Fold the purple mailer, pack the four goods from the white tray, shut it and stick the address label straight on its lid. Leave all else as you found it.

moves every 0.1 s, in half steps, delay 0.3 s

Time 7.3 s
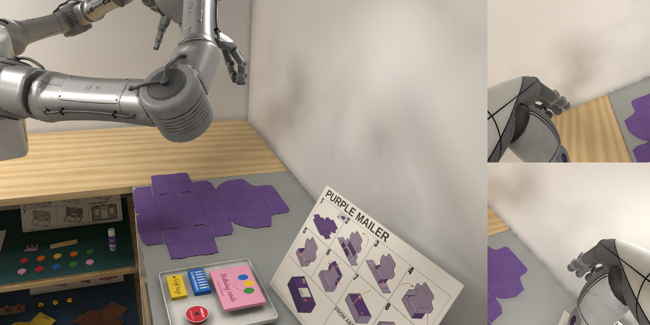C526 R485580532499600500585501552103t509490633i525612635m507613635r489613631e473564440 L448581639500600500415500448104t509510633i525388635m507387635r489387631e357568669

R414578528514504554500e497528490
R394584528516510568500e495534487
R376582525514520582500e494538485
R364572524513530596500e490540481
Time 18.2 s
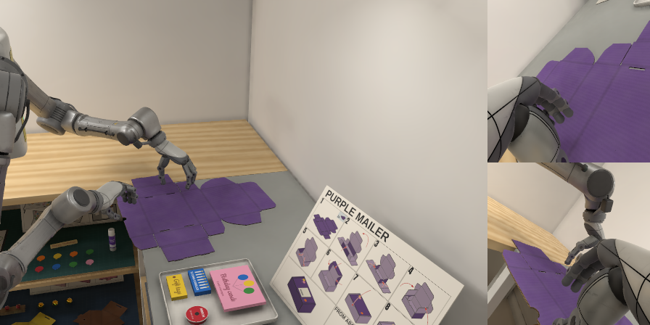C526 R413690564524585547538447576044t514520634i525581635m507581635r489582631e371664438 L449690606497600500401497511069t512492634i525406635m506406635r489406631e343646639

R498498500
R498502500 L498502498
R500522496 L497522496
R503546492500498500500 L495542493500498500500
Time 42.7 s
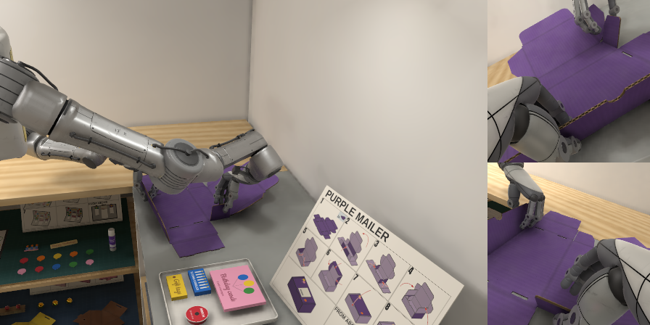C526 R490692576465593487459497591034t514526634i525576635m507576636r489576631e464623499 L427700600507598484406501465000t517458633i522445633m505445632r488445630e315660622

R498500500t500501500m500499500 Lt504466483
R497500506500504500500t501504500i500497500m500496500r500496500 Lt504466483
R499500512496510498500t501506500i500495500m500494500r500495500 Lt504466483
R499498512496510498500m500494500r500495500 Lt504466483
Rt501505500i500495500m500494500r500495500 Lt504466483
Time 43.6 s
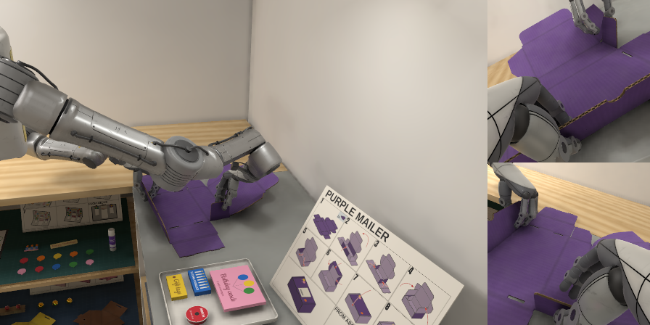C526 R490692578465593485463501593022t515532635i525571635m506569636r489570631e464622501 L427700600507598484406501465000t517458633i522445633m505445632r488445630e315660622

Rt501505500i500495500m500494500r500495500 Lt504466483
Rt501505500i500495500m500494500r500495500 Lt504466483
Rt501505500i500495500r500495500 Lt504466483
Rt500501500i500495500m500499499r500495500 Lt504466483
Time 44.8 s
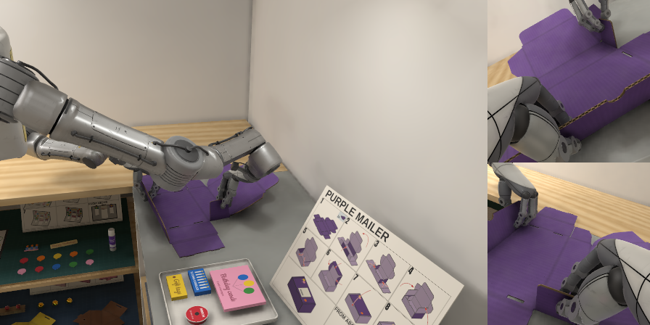C526 R490692578465593485463501593000t517542634i524556634m506557636r489554632e464622501 L427700600507598484406501465000t517458633i522445633m505445632r488445630e315660622

R466486484505502491500t501519492e504514436 Lt504465482
R465492486505500491500t501520493r500499499 Lt504465482
R463496486505500491500t501520493 Lt504465482
R461500485505500491500t501520493i499490496 Lt504465482
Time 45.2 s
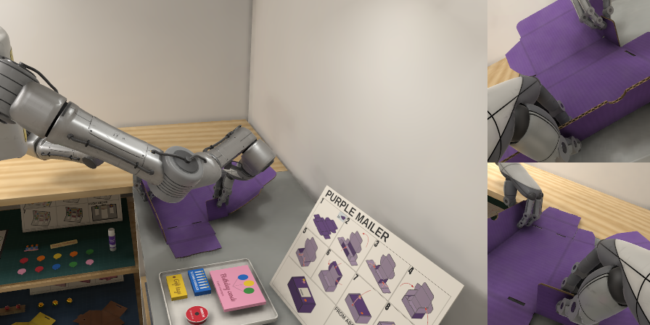C526 R487689576471595487463501593000t517542634i524557635m506556636r489552631e465625491 L427700600507598484406501465000t517459633i522446633m505445632r488444630e315660622

R459504485505500491500t501519492m500495497r500501501 Lt504465482
R459508485505500495500t501519492m500495498 Lt504465482
R459512487502500496500t501519492m500496498r500499500 Lt504465482
R463516490500498502500t501520493i498488495m500497499 Lt504465482
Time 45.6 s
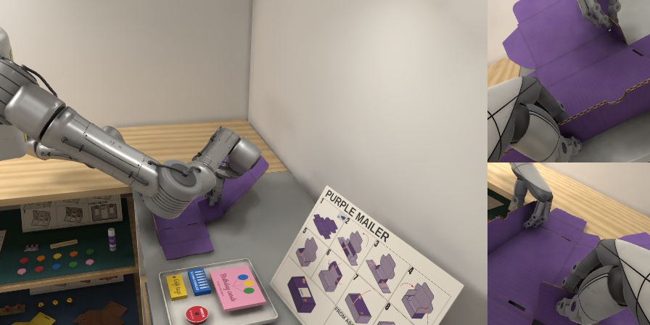C526 R482688573478597490463501593000t517543634i524558635m506555635r489552630e464628479 L427700600507599484406501465000t517459633i522447633m505445632r488444630e315660622

R463524490499498506500t501519493 Lt504465482
R467532488497500508500t500518493i498488495 Lt504465482
R469538488497500508500t502519493i498488495m499495498 Lt504465482
R479534491497498508500t502519493 Lt504465482
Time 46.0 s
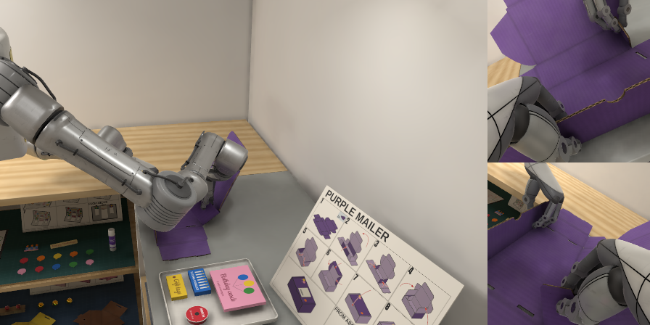C526 R475689570484598492464501593000t517543634i525560636m507554635r489551630e462630472 L427700600506599484406501465000t517459633i522447633m505445633r488443630e315660622

Rt502519493 Lt504465482
Rt502518493 Lt504465482
Rt502518493 Lt504465482
R497522496500498502500t502522491i498483494m500495497r500499500 Lt504465482
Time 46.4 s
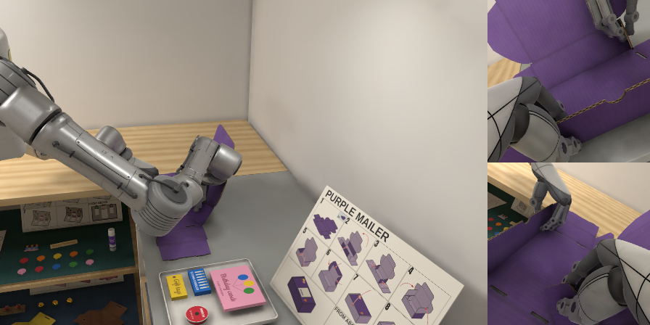C526 R470691569481598492464501593000t517544634i525562636m506554635r489551630e460632471 L427700600507599484406501465000t517459633i522447633m505445633r488443630e315660622

R493522491502496500500t503527488i497481492m500493496r500498499 Lt504465482
R489522489502494496500t503528487i497480492 Lt504465482
R488524486504494497500t503528487i497480491r500498499 Lt504465482
R488524486504494497500t503527487r500499500 Lt504465482
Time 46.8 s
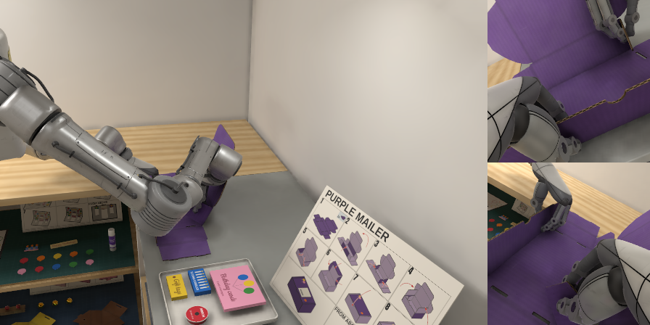C526 R469691569480598492464500593000t518544633i525562636m506553634r489550630e460632471 L427700600507599484406501465000t517459633i522447633m505445633r488443630e315660622

R490522487504494497500t503527487 Lt504465482
R490522487504492497500t503527487 Lt504465482
R490524485502492496500t503527487 Lt504465482
R490526483502492498500t503527487 Lt504465482
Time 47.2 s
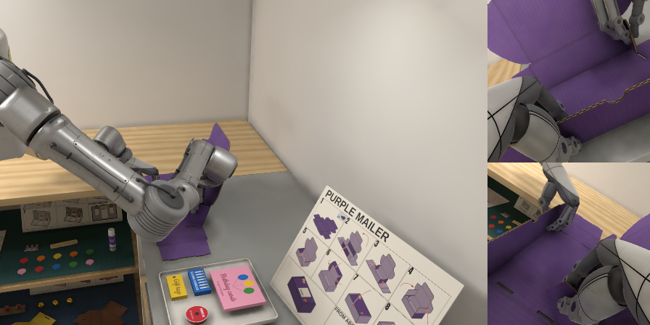C526 R468692567485599495461499592000t518545633i524562636m506554634r488548629e459633467 L427700600507599484406501465000t517459633i522447633m505445633r488443630e315660622

R492526483502492498500t503527487 Lt504465482
R492526483500490498500t503527487 Lt504465482
R494526483500490498500t503527487 Lt504465482
R494526483500492500500t503527487 Lt504465482
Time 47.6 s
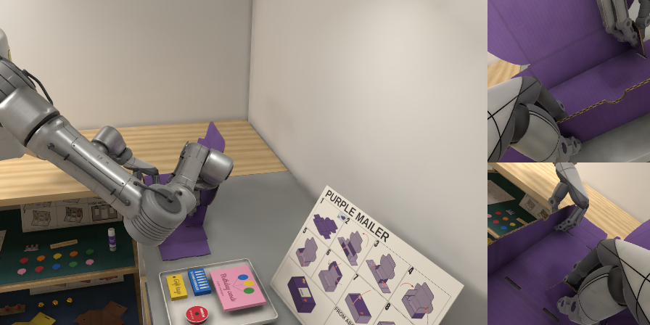C526 R466693565489599497456498590000t518546633i524562636m506555635r488549630e458634464 L427700600507599484406501465000t517459633i522447633m505445633r488443630e315660622

Rt503527487 Lt504465482
Rt503527487i498481492 Lt504465482
Rt503527487 Lt504465482
R501516494t503527487 Lt504465482
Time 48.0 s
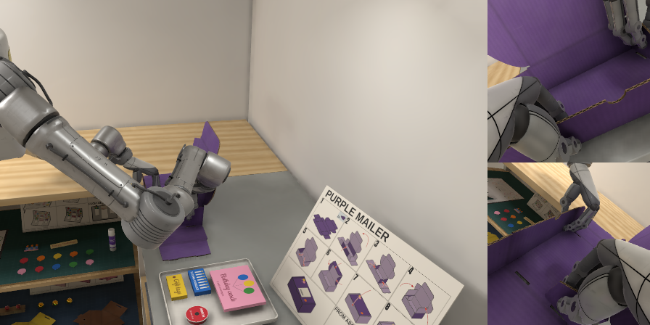C526 R465695563493600499450498587000t518546633i524561636m506556635r488551631e458635462 L427700600507599484406501465000t517459633i522447633m505445633r488443630e315660622

Rt503527487r501496498 Lt504465482
Rt503527487 Lt504465482
Rt503527487 Lt504465482
R503516494497494506500t503527487r500496498 Lt504465482
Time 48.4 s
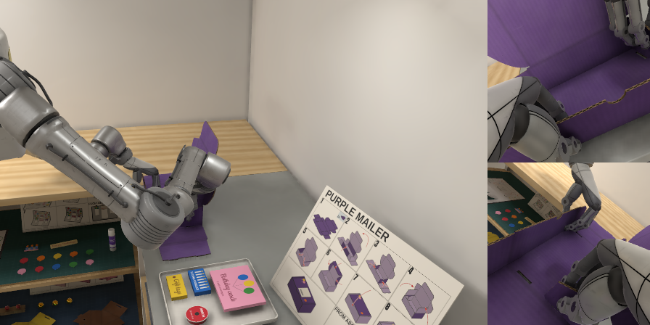C526 R465695562493600498450498587000t518545633i526560636m506556635r488552631e457635461 L427700600507599484406501465000t517459633i522447633m505445633r488443630e315660622

R503516492497488510500t503527487 Lt504465482
R505516493499486512500t503527487 Lt504465482
R505516495499484512500t504527487 Lt504465482
R505516495497484512500t503527487r500497499 Lt504465482
R503516494497484512500t503527487 Lt504465482
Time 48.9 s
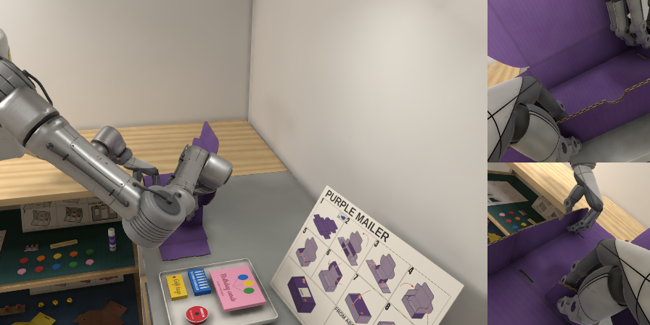C526 R465695562492600498448497585000t518545633i526560636m506556635r489552631e458634462 L427700600507599484406501465000t517459633i522447633m505445633r488443630e316660622

R503516494497484512500t503527487 Lt504465482
R502514496499484512500t503527487 Lt504465482
R502514496497490510500t503527487 Lt504465482
Rt503527487 Lt504465482
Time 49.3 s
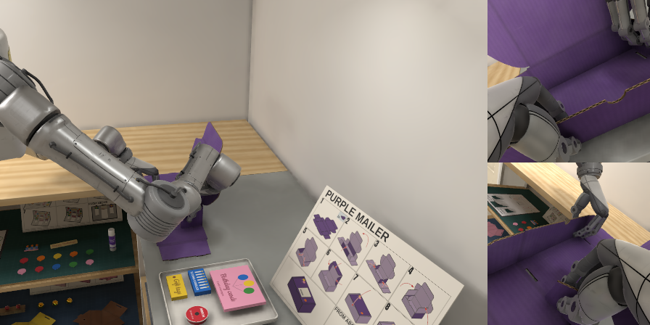C526 R465695561485599497438493578000t518545633i526561636m506556635r489552631e460633466 L427700600507599484406501465000t517459633i522447633m505445633r488443630e315660622

R500514498498498504500t503527487 Lt504465482
Rt503527487 Lt504465482
Rt503527487 Lt504465482
Rt503527487 Lt504465482
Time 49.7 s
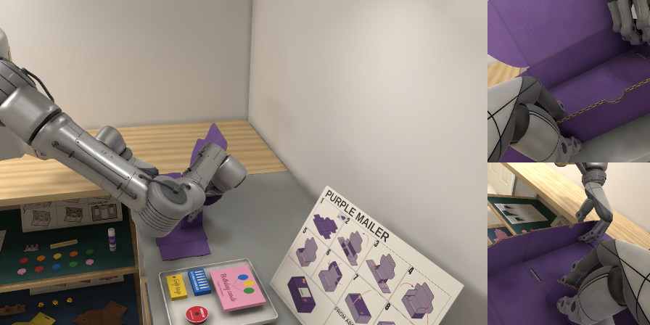C526 R466696560481598495434491574000t518545633i526561636m506556635r489552631e461632469 L427700600506599484406501465000t517459633i522447633m505445633r488443630e315660622

R498512502496506500500t503527487 Lt504465482
R498508502496514498500t503527487 Lt504465482
R498506504496520498500t503527487 Lt504465482
R498504504497522496500t503527487 Lt504465482
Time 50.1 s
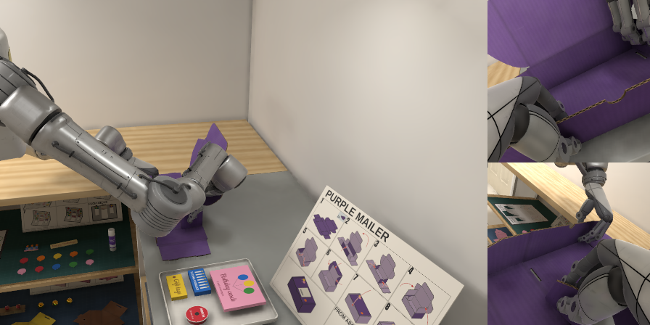C526 R466696560481598495434490574000t518545633i526561636m506556635r489552631e461632469 L427700600507599484406501465000t517459633i522447633m505445633r488443630e315660622

R496502503497522496500t503527487r500496498 Lt504465482
R498502502497522496500t503527487 Lt504465482
R500500502496520498500t503527487 Lt504465482
R502496502496516502500t503527487i496483493m499489495r501494497 Lt504465482
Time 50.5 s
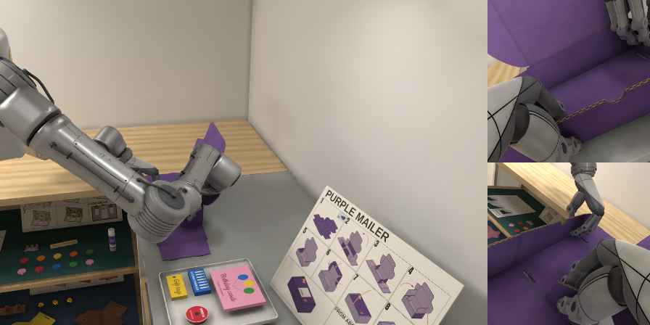C526 R465695561484599496443494582000t518545633i526561636m506556635r489552631e460633465 L427700600506599484406501465000t517459633i522447633m505445633r488443630e315660622

R505494505495514505500t503527487 Lt504465482
R507494505495512507500t503527487e507492507 Lt504465482
R509492505495512507500t503527487 Lt504465482
R512492503495512507500t503527487 Lt504465482
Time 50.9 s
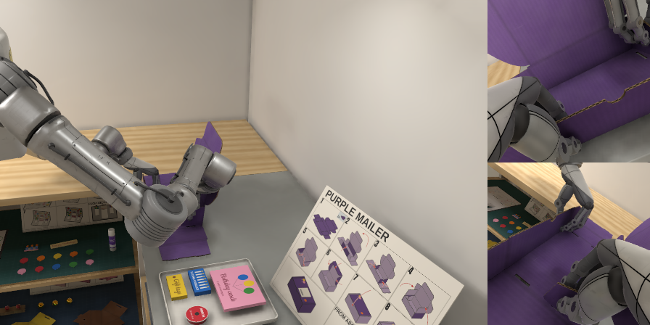C526 R466694562485599496454497589000t518545633i526560635m506557636r488554632e459634462 L427700600506599484406501465000t517459633i522447633m505445633r488443630e315660622

R512492503495512507500t503527487m500488494 Lt504465482
R514492504495510507500t503527487i497484493r500492496 Lt504465482
R518492504495508509500t503527487i497485493m500488493 Lt504465482
R522494503495506509500t503527487 Lt504465482
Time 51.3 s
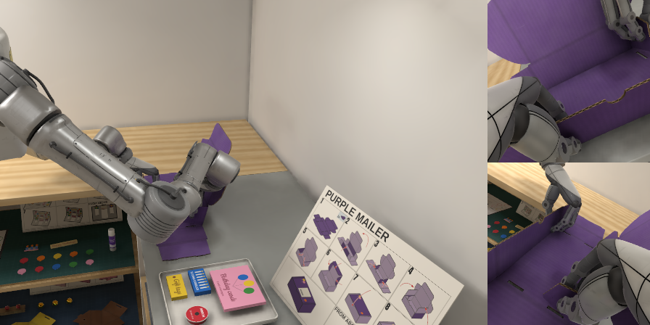C526 R467693563479598494462498593000t518545633i525559636m505557636r489555632e460632464 L427700600506599484406501465000t517459633i522447633m505445633r488443630e315660622

R522492503495504509500t503527487i496486494r500490495 Lt504465482
R522492503495504509500t503527487m500487493 Lt504465482
R518494502t503527487 Lt504465482
Rt503527487r501488494 Lt504465482
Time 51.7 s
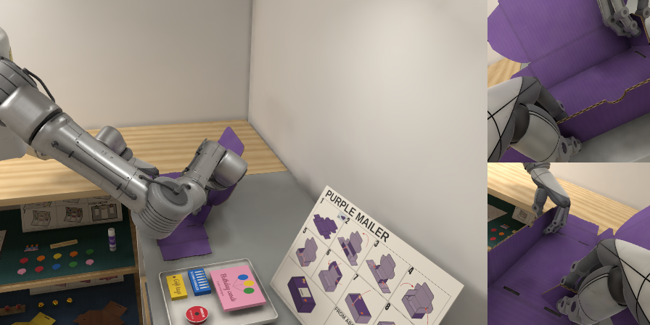C526 R470691564471595492468498595000t518545633i526559635m506557637r489556633e461631467 L427700600507599484406501465000t517459633i522447633m505445633r488443630e315660622

R504500497500502498500t503527487 Lt504465482
Rt503527487m499486492 Lt504465482
Rt502523490i497489496m499488494r501490495 Lt504465482
R504498498t501510496i499495498m500495497r500495498 Lt504465482
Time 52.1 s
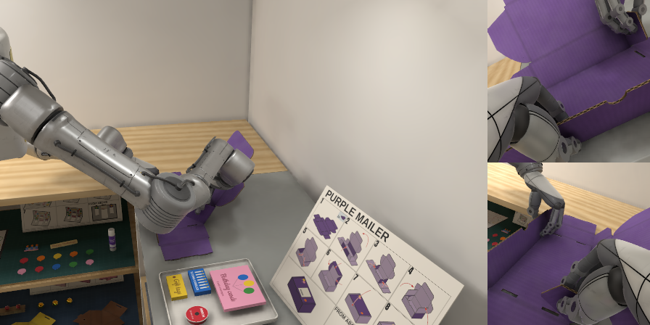C526 R472690565466594490469499595000t518545633i526559635m506558637r488557633e462630470 L427700599507599484406501465000t517459633i522446633m505445633r488443630e315660622

R504496498t500499500i501500500m501500500r499500500 Lt504465482
Ri500501500m501501500r500501500 Lt504465482
R502496498 Lt504465482
R500496500t500501500i500502500m500501500r501500499 Lt504465482
R498494500t500499500i500503500m500502500r500501499 Lt504465482
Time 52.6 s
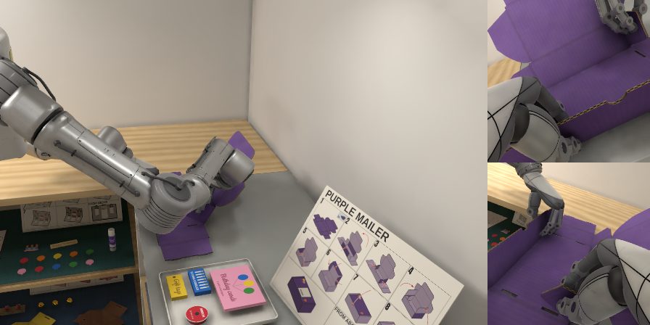C526 R472690565466594491469498595000t517543634i526559635m506559637r488558634e462630469 L427700599507599484406501465000t517459633i522447633m505445633r488443630e315660622

R498482500501504492500t499495499i500506500m500507499r500506500 Lt504465482
R498466498502508484500t498489499i499509500m500510498r500510498 Lt504465482
R499452494502512480500t498487500i499511500m500511498r500514499 Lt504465482
R500446496502512480500t498490501i499509500m500508499r501508498 Lt504465482
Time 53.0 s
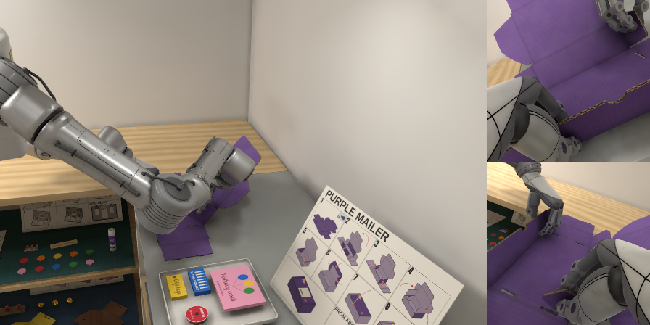C526 R473689564467594491469499595002t517542634i526560635m506560637r488560633e462630469 L428700599507599484406501465000t517459633i522446633m505445633r488443630e315660622

R500444496502512480500t499495501i500504500r500505500 Lt504465482
R498446496504514480500 Lt504465482
R493460491504520482500r500501500 Lt504465482
R490476487506526487500 Lt504465482
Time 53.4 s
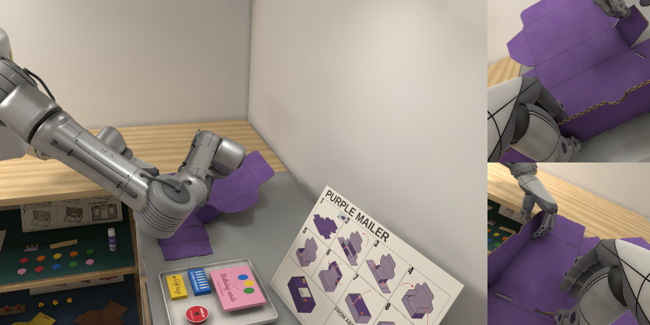C526 R473680564478597494476501597027t515529634i525572635m506572635r488573632e463627461 L427700599507599484406501465000t517459633i522446633m505445633r488443630e315660622

R486490484507532491500 L496516502t504465482
R484498484507536493500 L496512502t504465482
R482504484507538493500 L496508502t504465482
R480504483507538493500 L498506502t504465482
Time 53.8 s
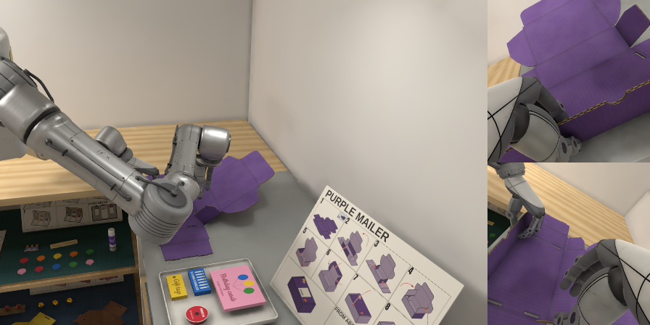C526 R473672562490599498488501599030t515527634i525573635m506574635r488574632e461626453 L427700599507599484406501465000t517459633i522447633m505445633r488443630e315660622

R480504481507538493500 L498502500t504465482
R480504481507538493500 L498500500t504465482
R480506483507538491500 L500500498t504465482
R480506483505538491500 L500498496t504465482
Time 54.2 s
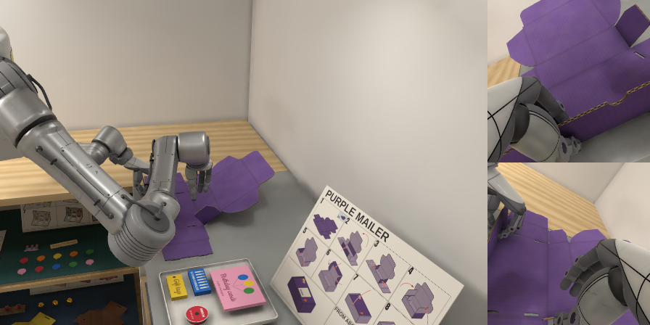C526 R470672559496600506517494598030t515527634i525573635m506574635r489574631e452635445 L427700599506599484406500465000t517459633i522446633m505444633r488443630e315660622

R480504483505538493500 L503498494t504465482
R480504481507538493500 L503500494t504466483
R480506481507538493500 L502502496t504466483
R480506483505538493500 L498504498t504466482i499517491
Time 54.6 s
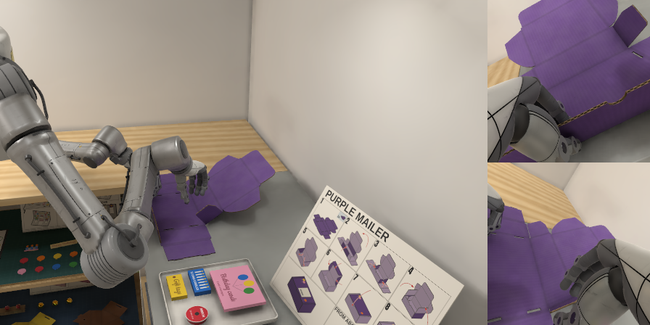C526 R467673555504599511543488590030t515527634i525573635m506574635r489574631e439646443 L428700599506599484406500465000t517459633i522446633m505444633r488443631e316660622

R480506485505538493500 Lt504466482
R480506485505538493500 Lt504466482
R482506486505532493500 Lt504466482
R485506488503526494500 Lt504466482
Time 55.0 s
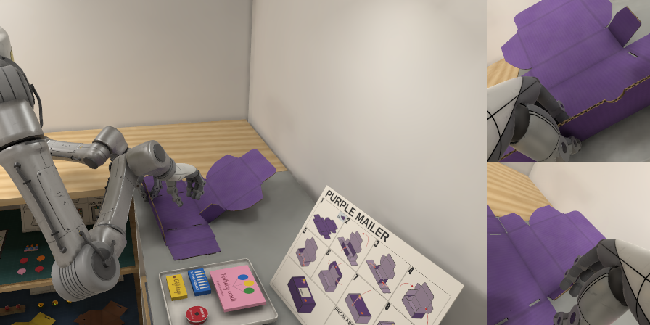C526 R463673552512598515565481574030t515527634i525573635m506574635r489574631e423657444 L428700598506599484406500465000t517458633i522445633m505444633r488444630e316661621

R491506493500516496500 Lt504466482
Lt504466483
Lt504466483
Lt504466483
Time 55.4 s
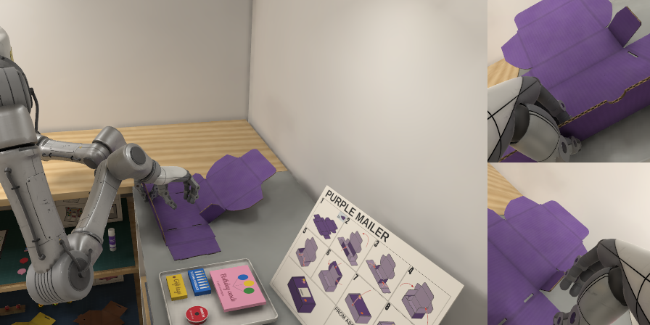C526 R460674549520597515579475555030t515527634i525573635m506574635r489574631e409664448 L428700598506599484406501465000t517458633i523445633m505444633r488444630e316661621

R496500500 Lt504466482
R475506491502498498500 L498506500500502500500t504466483
R446516481504496497500 L498510500500504500500t504466483
R430532476505496495500e435498450 L498514500500506502500t504466482r500502499
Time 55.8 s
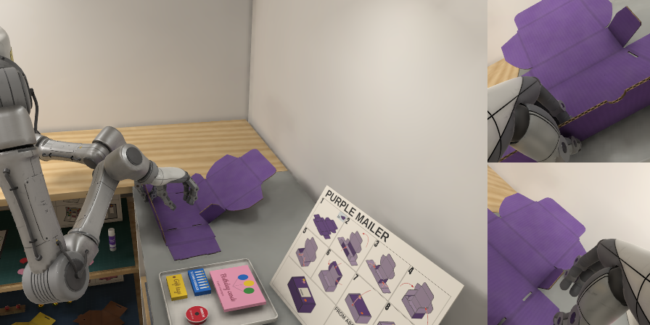C526 R460674548521597514581474553030t515527634i525573635m506574635r489574631e407664449 L428700598506599484406501465000t517458633i523446633m505444633r488444630e316661621

R434548478503496494500 L498518500t504466482i497518491
R459566487502496496500 L498518500500502502500t505466482
R490576497 L498518500t504465482i497516492
R519566508500500502500 Lt504465482
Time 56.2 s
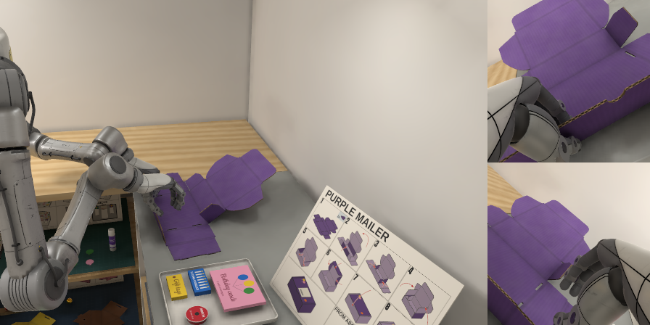C526 R449679545524596517579471554030t515527634i525573635m506574635r489574631e398665443 L428700598506598484405501468000t517458633i523446633m505445632r488444630e317660622

R540548519498500504500e532504520 Lt504465482
R553524532495500507500 Lt504465482
R558510541493500511500 Lt504465482
R548500554490500513500 L498518498t504465482
